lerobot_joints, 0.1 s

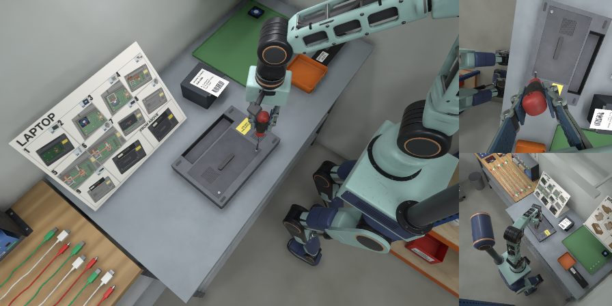R joints -12 6 15 116 -2 58 -88, 372 174 199, -1 0 -100, 89 46 -1, 31. Torso joints 356. Base. Camera 179 574 884, 27 -36 -89, -79 -61 0
{"j1.pos": -12.5, "j2.pos": 5.9, "j3.pos": 15.4, "j4.pos": 116.2, "j5.pos": -1.9, "j6.pos": 58.4, "j7.pos": -88.5, "grip.pos": 23, "t1.pos": 355.8, "forward.pos": 0.0, "left.pos": 0.0, "turn_left.pos": 0.0}

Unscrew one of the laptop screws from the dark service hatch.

{"j1.pos": -14.4, "j2.pos": 5.8, "j3.pos": 13.7, "j4.pos": 116.3, "j5.pos": -2.0, "j6.pos": 58.4, "j7.pos": -59.4, "grip.pos": 0, "t1.pos": 355.9, "forward.pos": -0.1, "left.pos": 0.2, "turn_left.pos": 0.0}
